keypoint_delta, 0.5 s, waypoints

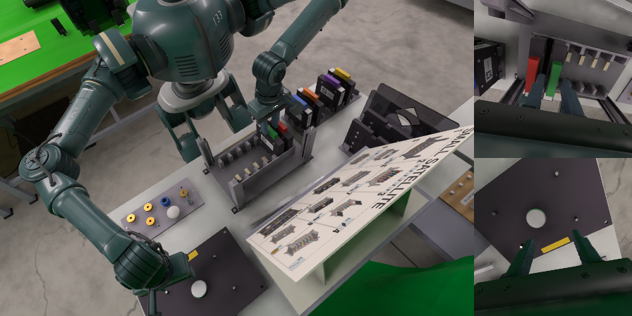R -216 651 77, 0 100 0, -94 0 -34, 62. L 30 601 478, 0 100 0, -82 0 -57, 28. Base. Camera 763, -9 84 53, 99 11 0

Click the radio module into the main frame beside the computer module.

R500500500 L546473557
